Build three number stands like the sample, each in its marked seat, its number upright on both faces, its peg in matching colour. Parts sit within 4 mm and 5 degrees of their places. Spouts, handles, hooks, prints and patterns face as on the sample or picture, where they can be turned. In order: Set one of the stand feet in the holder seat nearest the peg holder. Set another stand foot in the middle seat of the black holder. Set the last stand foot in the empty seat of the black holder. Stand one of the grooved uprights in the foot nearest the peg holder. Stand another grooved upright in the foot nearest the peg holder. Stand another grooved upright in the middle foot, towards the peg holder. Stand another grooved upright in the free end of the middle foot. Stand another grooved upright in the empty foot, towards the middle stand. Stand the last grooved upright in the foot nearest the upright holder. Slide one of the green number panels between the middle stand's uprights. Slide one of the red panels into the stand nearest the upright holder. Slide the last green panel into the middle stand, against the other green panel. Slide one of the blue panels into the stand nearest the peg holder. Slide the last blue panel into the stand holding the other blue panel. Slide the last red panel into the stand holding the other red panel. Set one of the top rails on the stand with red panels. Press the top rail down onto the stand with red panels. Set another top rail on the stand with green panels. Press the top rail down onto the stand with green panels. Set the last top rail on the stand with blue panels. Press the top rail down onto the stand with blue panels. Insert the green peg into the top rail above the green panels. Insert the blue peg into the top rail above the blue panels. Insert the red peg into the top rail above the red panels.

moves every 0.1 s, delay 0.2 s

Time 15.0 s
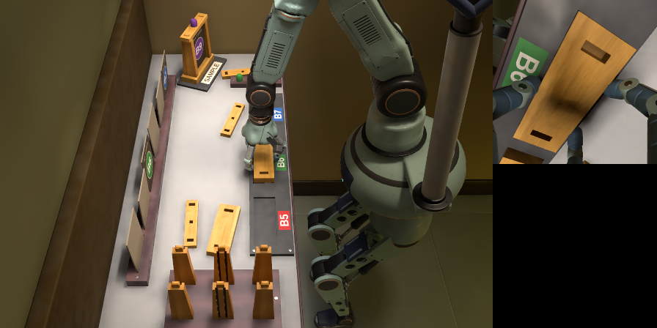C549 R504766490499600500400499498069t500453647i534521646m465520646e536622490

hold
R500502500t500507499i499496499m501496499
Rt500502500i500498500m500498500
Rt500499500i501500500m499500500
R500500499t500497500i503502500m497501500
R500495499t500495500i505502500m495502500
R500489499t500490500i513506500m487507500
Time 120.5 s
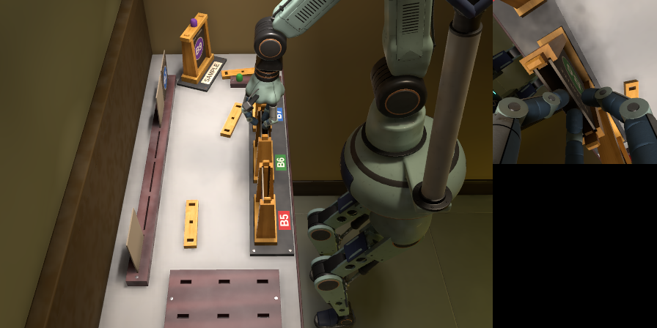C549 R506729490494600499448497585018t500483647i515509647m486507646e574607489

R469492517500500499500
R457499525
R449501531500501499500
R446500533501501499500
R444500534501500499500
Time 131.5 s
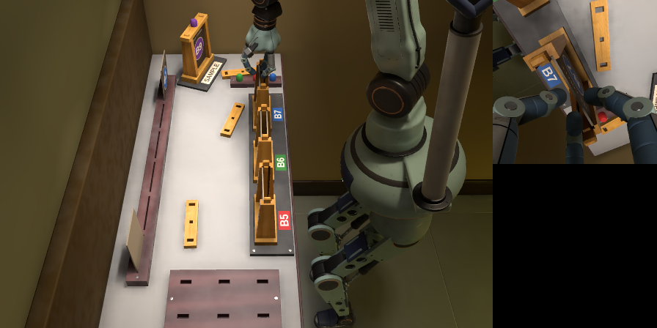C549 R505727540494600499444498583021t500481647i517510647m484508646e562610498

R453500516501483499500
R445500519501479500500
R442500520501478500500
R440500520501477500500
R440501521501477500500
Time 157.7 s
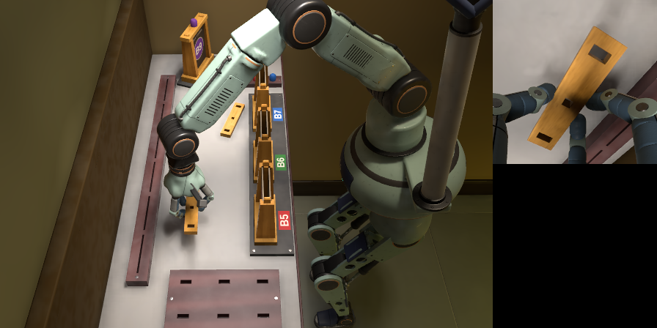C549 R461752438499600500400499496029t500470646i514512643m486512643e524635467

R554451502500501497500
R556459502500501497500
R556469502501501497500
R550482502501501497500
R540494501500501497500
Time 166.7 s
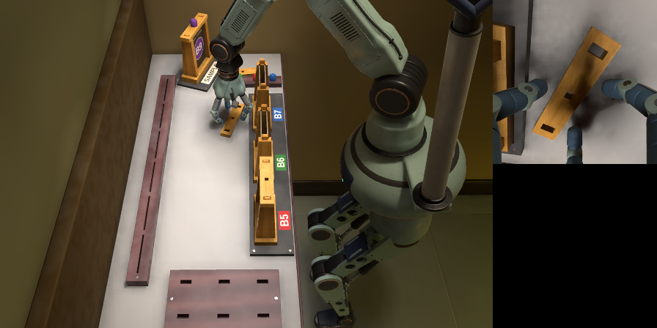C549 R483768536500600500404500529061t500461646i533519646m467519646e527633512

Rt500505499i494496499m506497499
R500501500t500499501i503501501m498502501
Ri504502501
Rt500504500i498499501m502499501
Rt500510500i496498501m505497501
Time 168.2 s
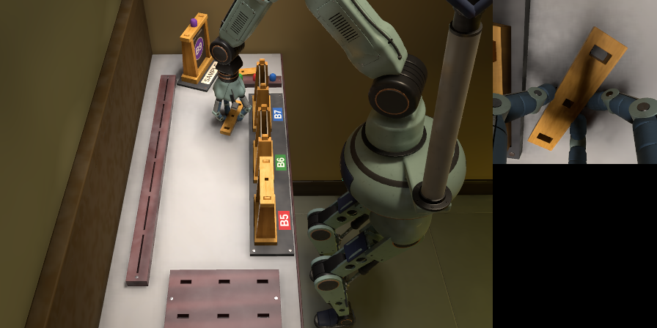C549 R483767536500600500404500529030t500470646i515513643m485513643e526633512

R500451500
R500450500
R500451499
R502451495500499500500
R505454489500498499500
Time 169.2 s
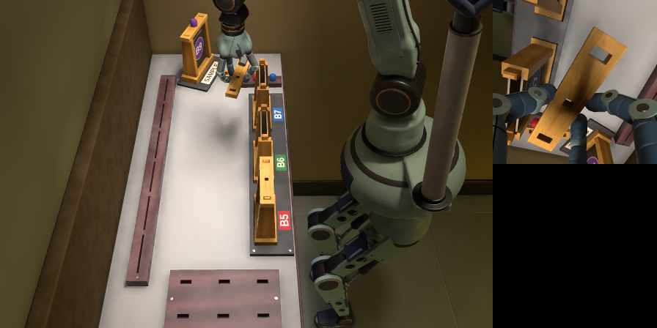C549 R489721523501600501402501521028t500470646i513513642m487513643e555612497

R527501444499489497500
R525502451499490498500
R519503461499492498500
R512506475
R505508488498498499500
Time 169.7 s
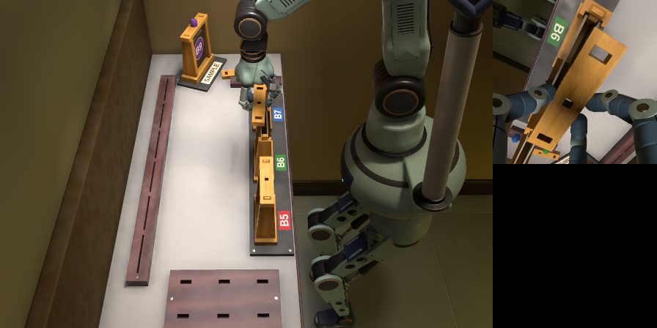C549 R503721495505600501400504503028t500470646i513513642m487513643e570608489

R502507495
R500504499
R500502500
hold
hold
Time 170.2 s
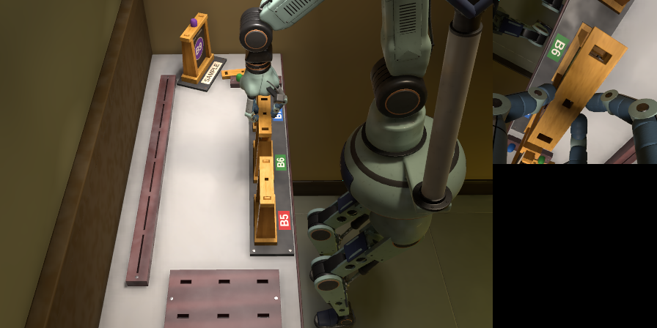C549 R505724490506600500400506499028t500470646i513513642m487513643e571608489

R499501500
R499502500
R500504500
R501505500
R500507500
R500507500
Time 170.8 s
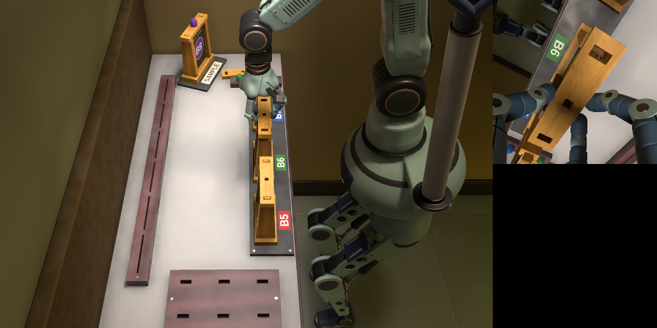C549 R505725490506600500400506500028t500470646i513513642m487513643e570608489

R500505500
hold
hold
hold
R500501500t500507498i498496499m502496499
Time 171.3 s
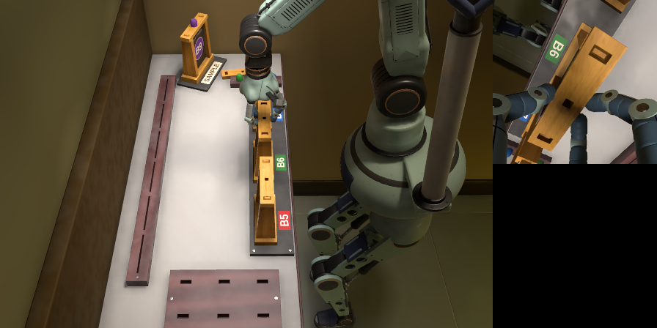C549 R505728490506600500400506499028t500470646i513513642m487513642e568608489

Rt500500499i499500500m501500500
R500502500500500501500t500498500i502501500m498501500
R500504500500500502500t500496500i504502500m496502500
R500509500500500503500t500490500i515506502m485506502
R500516500500500503500t500488500i518507503m481507503
R499523500500500503500t500495500i515505503m484505503
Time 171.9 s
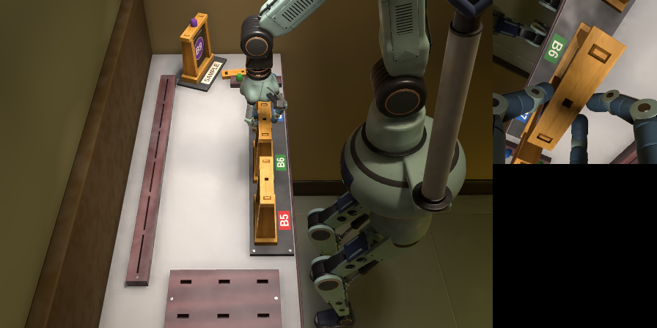C549 R505729490504600500400504499033t500467646i515514643m486514643e568608489

R499528500i509502502
R500530500i505501501m495500501
R500530500501500501500
R500527500i502500500
R500522500
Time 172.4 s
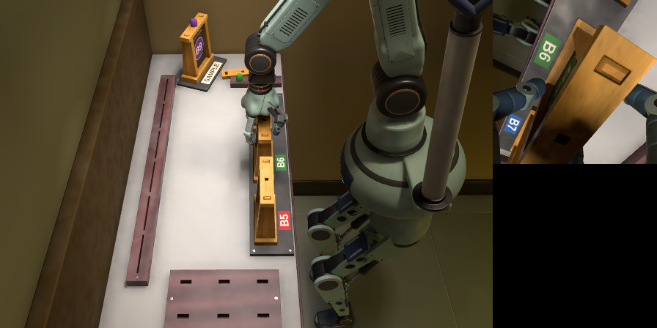C549 R505741490501600500400501500064t500459646i534520646m466520646e559611489

R501516500
R501512500
R500510500
R500513500
R500517500
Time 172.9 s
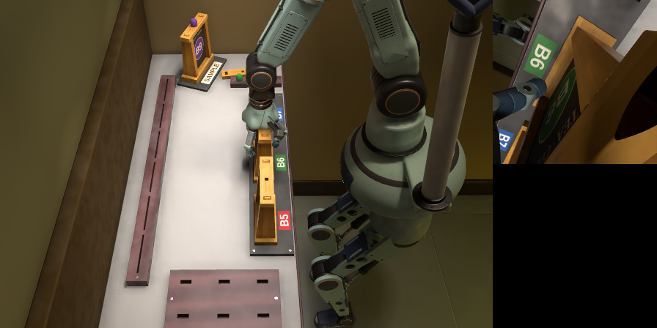C549 R505752490500600501400500499065t500459646i535520646m465520646e550614489

R500520500
R500521501
hold
R500516500
R500511500
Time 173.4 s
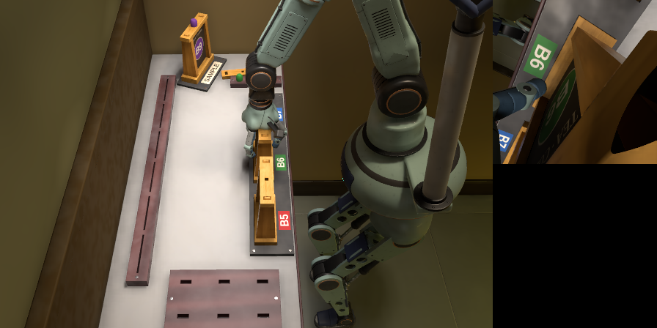C549 R505752490500600500400500499065t500459646i535520646m465520646e549614489

R500505500
R500501500
R500501501
hold
hold
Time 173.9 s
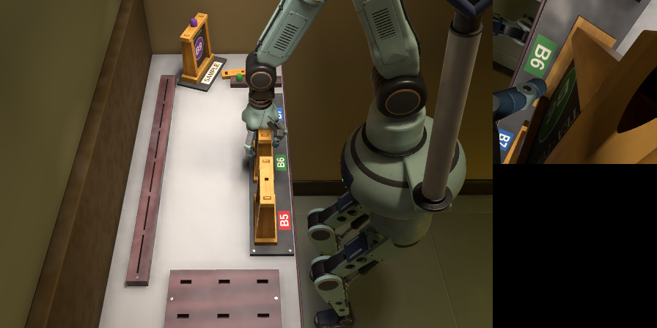C549 R505751490500600500400500499065t500459646i535520646m465520646e550614489

hold
R501497500
R500490500
R500478500
R500466500
R500458500
R500455500
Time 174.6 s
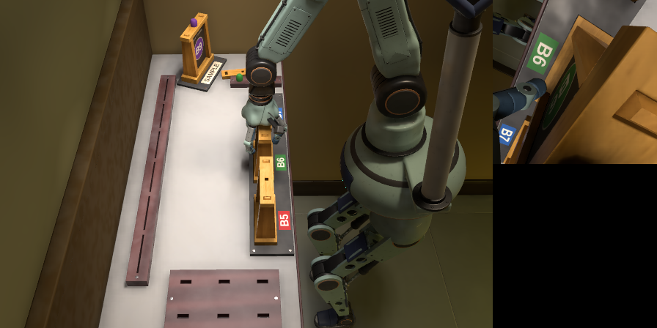C549 R505747490500600501400500499065t500459646i535520646m465520646e555612489

R500459500
R500466500
R500478500
R500489500
hold
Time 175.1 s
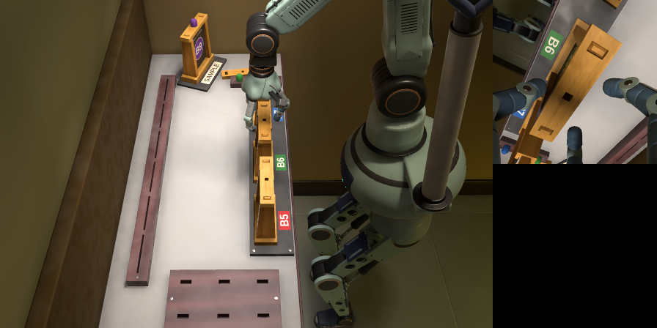C549 R505725490499600501400499499065t500459646i535520646m465520646e573607489

hold
hold
hold
R497495504500498500500t500504500i496498500m504498500
R493491511500494500500
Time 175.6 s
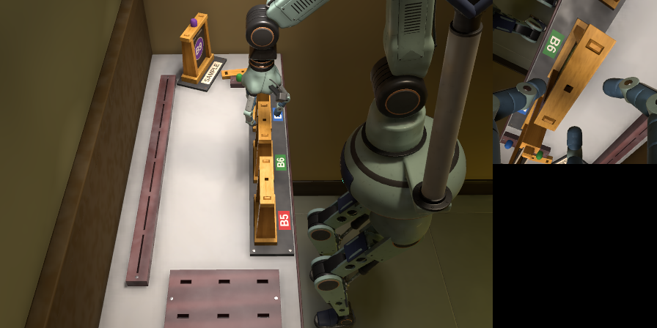C549 R505722490500600501400500500065t500459646i535520646m465520646e575607489

R487494523501488500500t500504500i496498500m504498500
R481498536503482500500t500504500i496498500m504498500
R476500547504476500500t500504500i496498500m504498500
R475500553504473500500i497498499m503498499
R477500557505472499500t500510497i487492496m513493496
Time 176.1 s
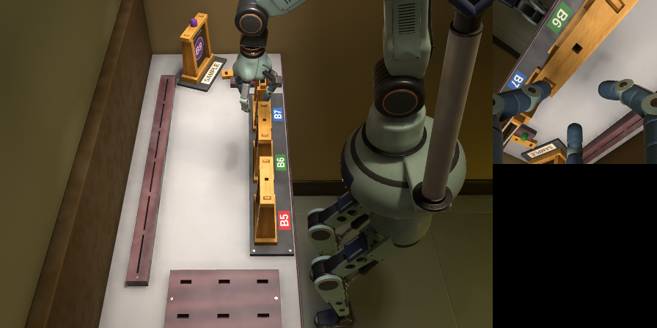C549 R498719502500600503402500478054t500465646i530518646m470517646e572607489

R479501559505472499500t500503499i496498499m504498499
R482503558505472499500t500508498i490494497m510494497
R484505559505471498500t500496502i506503502m494503502
R486513561506471498500
R489524560506471498500
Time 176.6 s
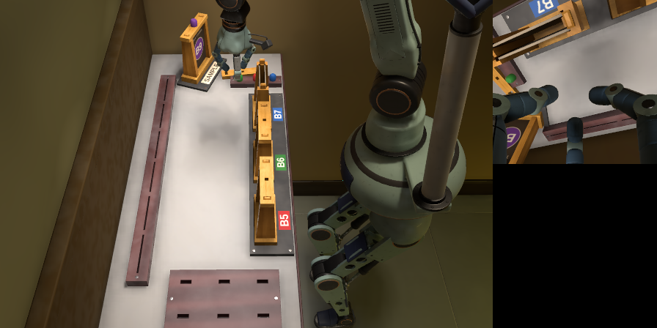C549 R487720533499600509427505432033t500473645i520512644m480512644e557611496

R493535560506472497500i503502501
R495542561506472496500
R498547561505472496500
R500550562505471496500
R502548557506474496500
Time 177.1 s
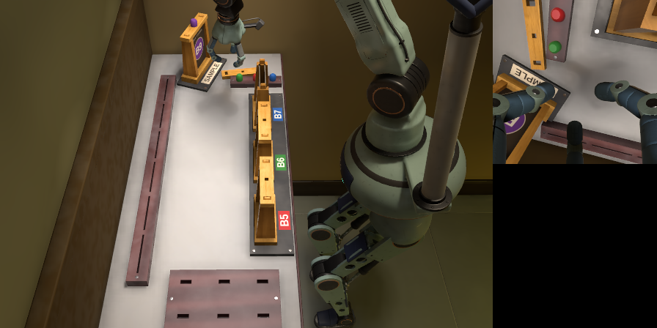C549 R483737566498599517472516405047t500468647i528516646m473516646e542621511

R504547552506477496500
R504540538504483497500
R503530523503490499500
R502518511502495500500
R501509504
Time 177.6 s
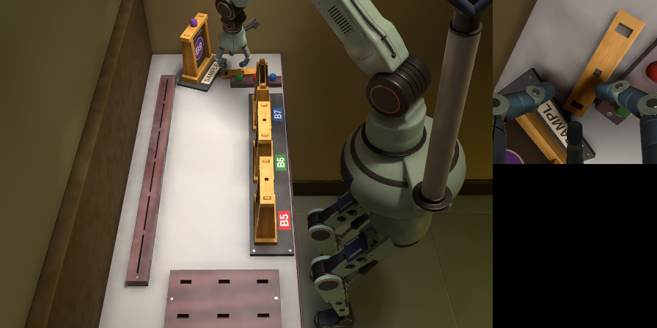C549 R484760593497597522512522403048t500468647i528516646m473516646e531639531

hold
hold
hold
R499504498
R498508496
R499509497501500500500
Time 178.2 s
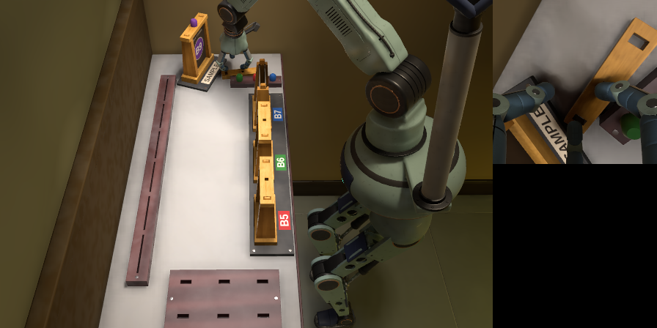C549 R485764594496597523515524404048t500468647i528516646m473516646e530642534

R501507500
R503505504
R506504509i502502502
R508504511
R508504511i505504503
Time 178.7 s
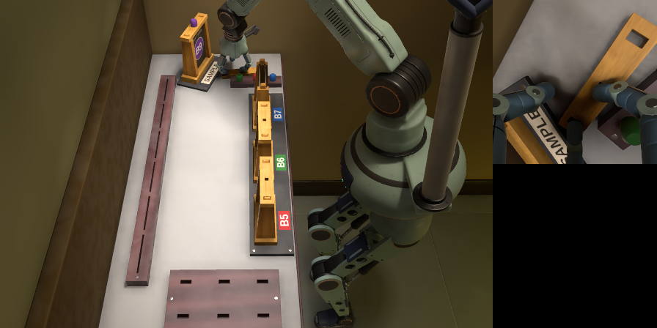C549 R485766594497597524515525404046t500468647i525514645m473516646e529643534

R508503511i507504503
R508503511i508505504
R509504512i509505504
R508504511i509506504
R505504507i510506504
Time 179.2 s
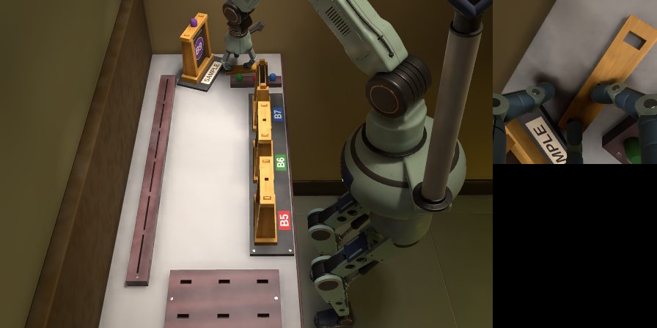C549 R489766600497597524515524404045t500468647i524514645m472516646e531644537

R502503503i511506504
R501500501i511506504
R501498500i511507503
R501499500
R501500500
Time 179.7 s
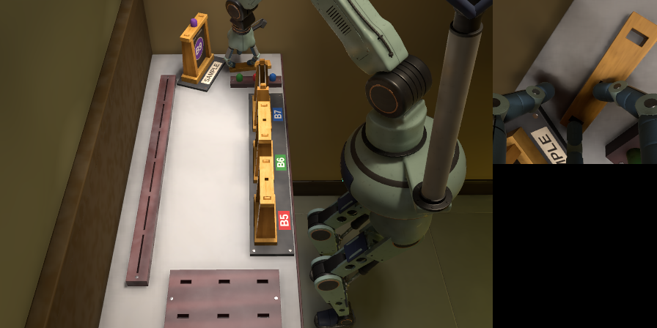C549 R491766603497597524515524404048t500468647i528515647m472516646e532644539

Ri502503500
Ri500501500
Ri499500500
R501500499499500500500t500495500i502502499m496503500
R503496496497500500500i502502499
R507492493494500499500i500501499
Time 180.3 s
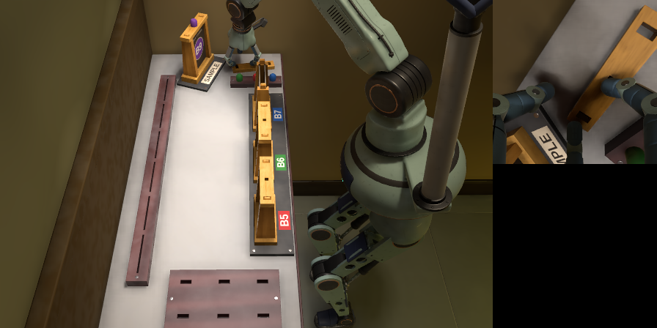C549 R491765603497597524515525404053t500468647i534519648m472516646e532643539

R515493491489499498500i498498499
R520498492485499498500i497498499
R519503498486500499500
R515508501490500499500
R508515501
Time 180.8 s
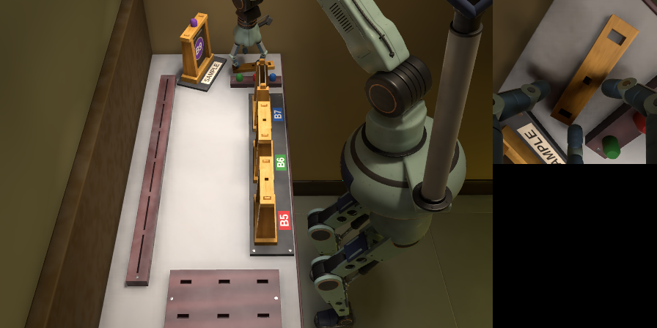C549 R497763599499600509516509402059t500463647i533519647m468519646e535642540

R503519501
R500516500
R500508500500500500500
R500503500
hold
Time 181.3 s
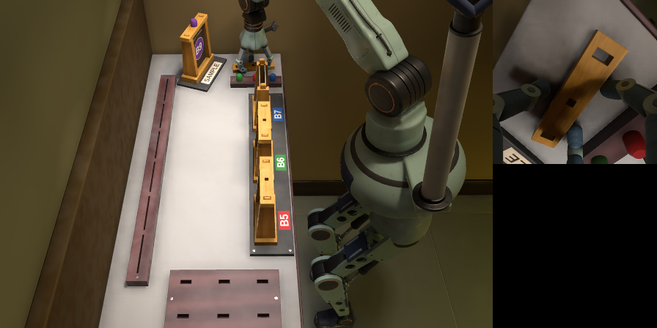C549 R501770599500600500516500401058t500463647i533519646m468519646e535647546

hold
R500502499i499499501m500500501
R500502497500501500500
hold
hold
R500503499
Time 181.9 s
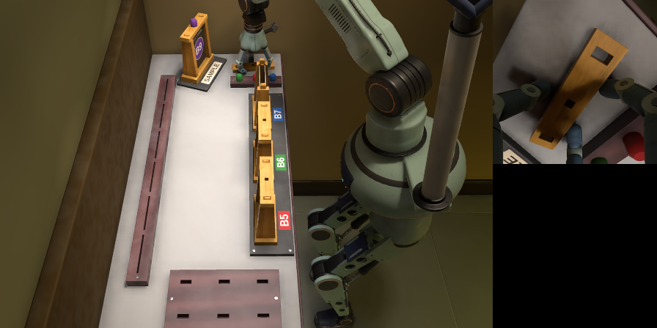C549 R501770598500600500515500401057t500463647i532517646m468518647e535647546

Ri500502500
Rt500506500i494498500m505498500
Rt500501500i498500500m502500500
Rt500506499i491496498m509496498
R500502500t500511497i485492495m516492495
Rt500515495i481490493m519490493
R500497499t500513496i487492495
R500490499t500516495i492492497m507491497
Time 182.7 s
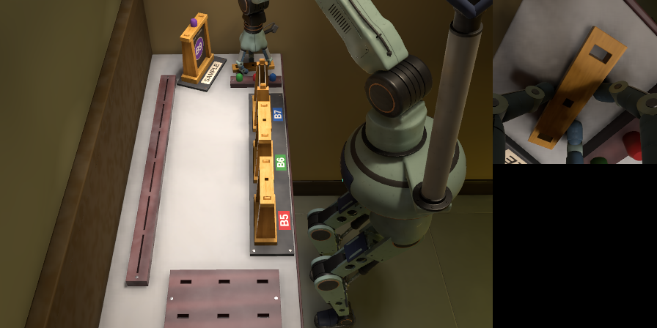C549 R501771598500600500515500401041t500469646i523514645m477514645e535647545

R500478500t500517495i497491499m502491499
R500467500i498491499m501490499
R501457498500502500500t500515495i499489498m501489498
R501452495500504499500
R501451486500512499500t500515495i494492496m507492496
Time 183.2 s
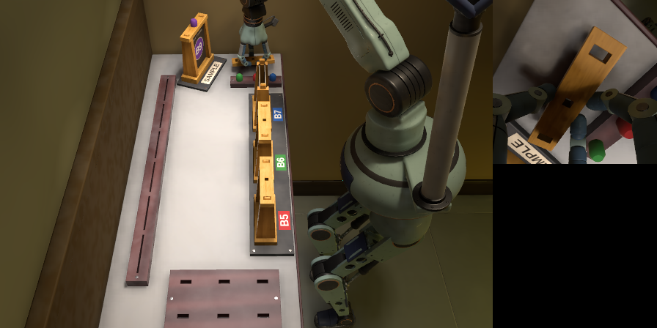C549 R501762598500600500515500401029t500470646i514513644m486513643e537642542

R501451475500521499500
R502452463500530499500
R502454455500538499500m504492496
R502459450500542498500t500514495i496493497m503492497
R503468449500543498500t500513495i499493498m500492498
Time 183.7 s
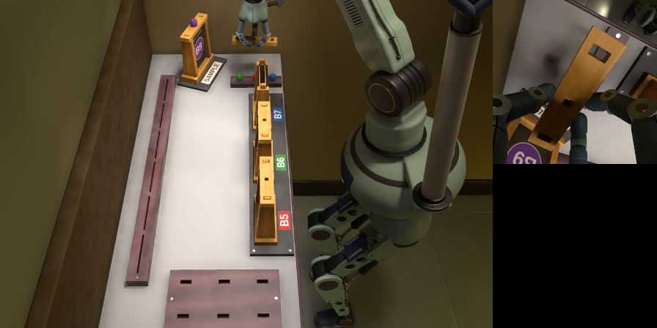C549 R502736588501600501485501401028t500470647i513512643m488512643e545626528

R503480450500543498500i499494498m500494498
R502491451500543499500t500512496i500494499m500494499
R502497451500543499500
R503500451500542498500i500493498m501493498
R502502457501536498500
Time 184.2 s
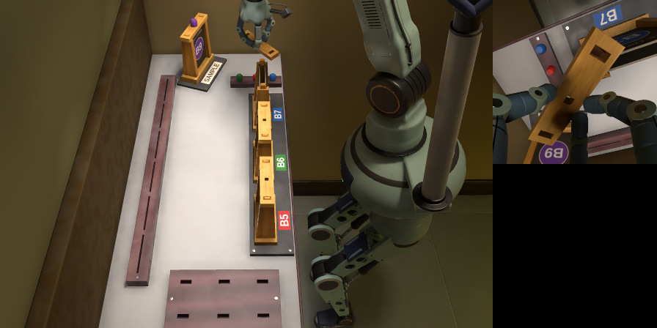C549 R503721561503600501419503441026t500471646i511513642m489512642e555614507

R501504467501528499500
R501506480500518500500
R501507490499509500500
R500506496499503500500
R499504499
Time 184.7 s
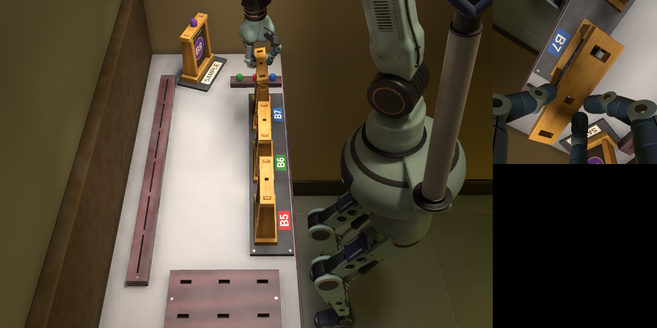C549 R504722541505600501400505496026t500471646i511513642m489512642e560611499

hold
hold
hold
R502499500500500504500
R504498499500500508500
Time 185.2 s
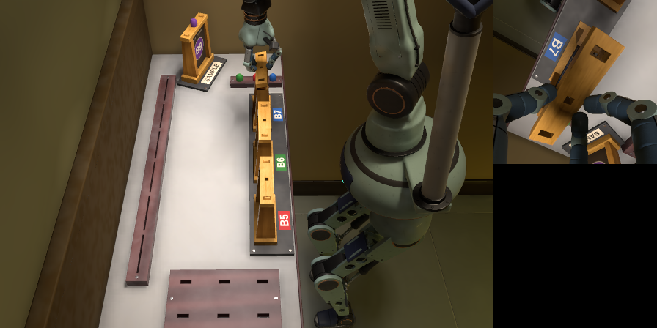C549 R504724540505600500400505499026t500471646i511513642m489512642e559611499

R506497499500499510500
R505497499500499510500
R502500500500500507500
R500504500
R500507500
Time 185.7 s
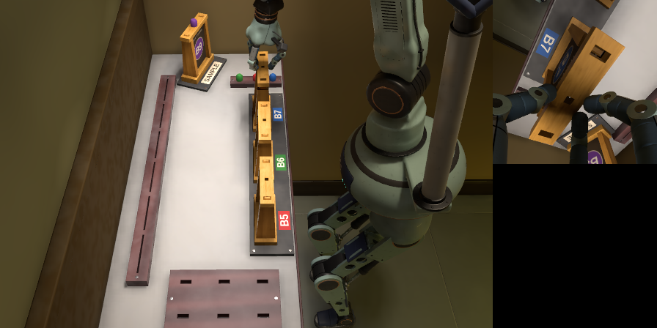C549 R506723540491600500400491498026t500471646i511513642m489512642e566609496

R500508500
hold
hold
Ri498493498m502493498
hold
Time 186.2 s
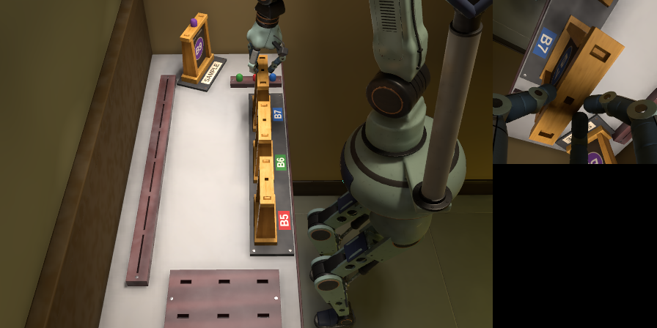C549 R506726540490599500401490498026t500471646i511513642m489512642e565609496

R500501500t500509497i498495498m502495498
Rt500503499i500498499m501498499
R500501500t500499500i501501500m499500500
R500502500500500498500t500497500i503501500m497501500
R499504500500500496500t500495500i505502500m495502500
R497510500500500495500t500487500i518507503m481508503
R497517500500500494500t500491500i519507504m480507504
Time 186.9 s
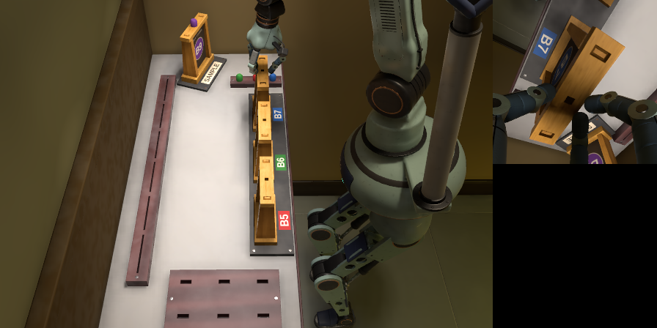C549 R506726540491600500400491498028t500469646i512513642m489513642e564609497

R498525500t500496500i516505503m483505503
R499531500500500498500i509502502m491502502
R500534500501500498500
R499532500
R499528500i502500500m499500500
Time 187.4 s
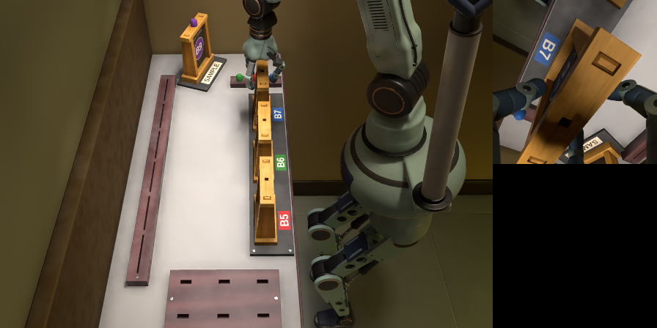C549 R505737540499600499400499498063t500459646i533520646m467520646e555613502

R500524500500500500500m499500500
R500517500
R500512500
R501510500
R501514500
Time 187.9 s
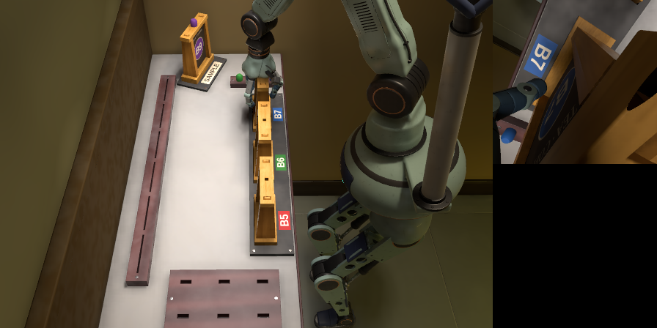C549 R505751540500600500400500498065t500459646i536520647m465521647e546618508

R500517500
R500521499
hold
hold
R500516500
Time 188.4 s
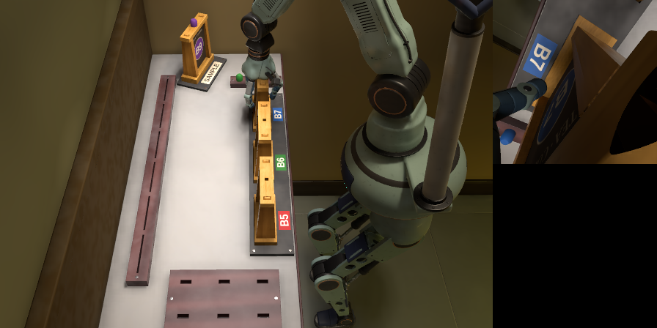C549 R505752540500600501400500498066t500459646i536520647m465521647e545619508

R500511500
R500506500
R500501499
R500501499
hold
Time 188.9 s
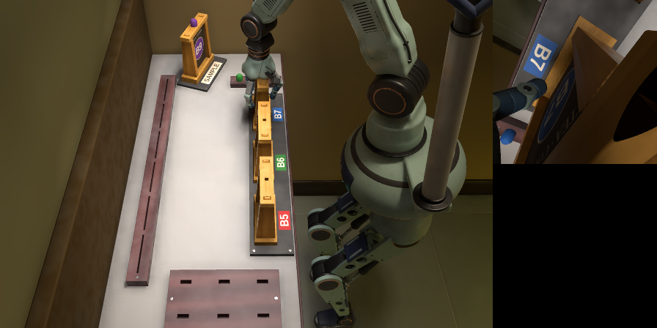C549 R505752540500600501400500498066t500459646i536520647m465521647e545619508

hold
R501497500
R501490500
R500478500
R500466500
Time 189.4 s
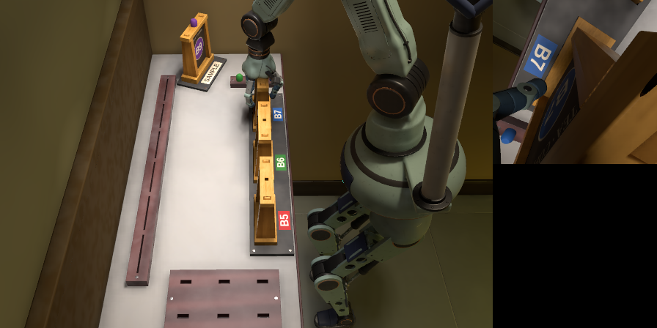C549 R505750540500600500400500498066t500459646i536520647m465521647e546618508

R500458500
R500455501
R500459501
R500466500
R500479500
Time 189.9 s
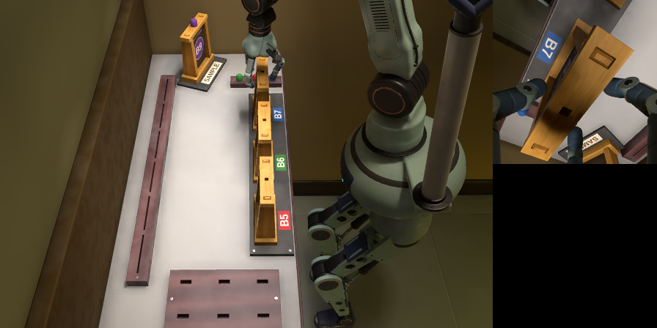C549 R505730540499600500400500498066t500459646i536520647m465521647e558612501

R500490500
R500497500
hold
R500500500
hold
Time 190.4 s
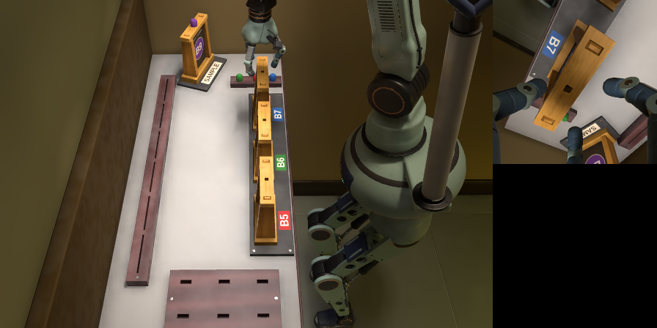C549 R505722540500600500400500498066t500459646i536520647m465521647e563610497

R499499501500501500500t500506500i495497500m505497500
R498496505500502500500t500512500i490494500m510494500
R496493512500504500500t500512500i490494500m510494500
R490494525500509500500t500511500i489494500m510494500
R485499537500514500500t500504499i494497498m505497498
R481507548500518500500t500513495i483490492m517490492
R479515556500521500500t500503499i495498499m505497499
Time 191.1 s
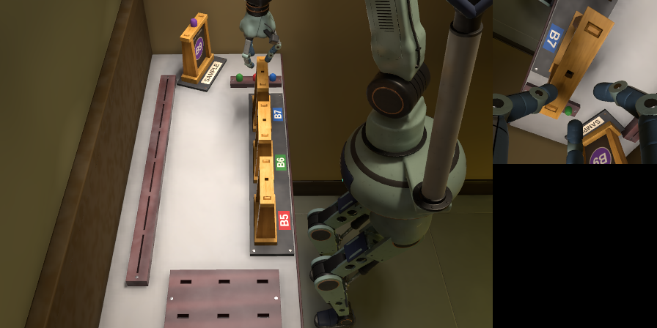C549 R502720545500600500400500506040t500473646i525514647m475514647e561611499

R479526556500521500500t500510497i488493495m512493495
R480536552500519500500t500498501i502501502m498501502
R485544539501515501500t500507498i492495497m508495497
R490548525501510501500t500493504i508505505m491505505
R495548512501505501500t500494503i508505504
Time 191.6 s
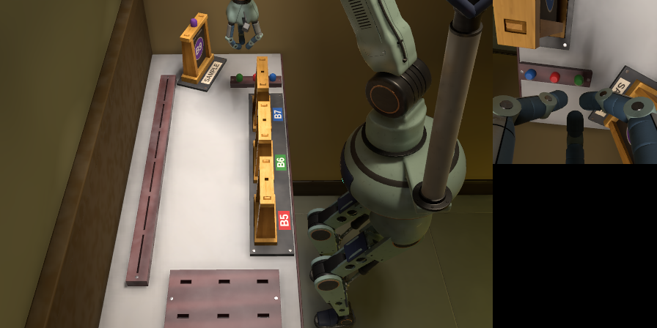C549 R492730573501600499408501540013t500483643i512507642m488507642e544623520

R498547504
R500538500
R501529499501500500500
R500518499
R499508500
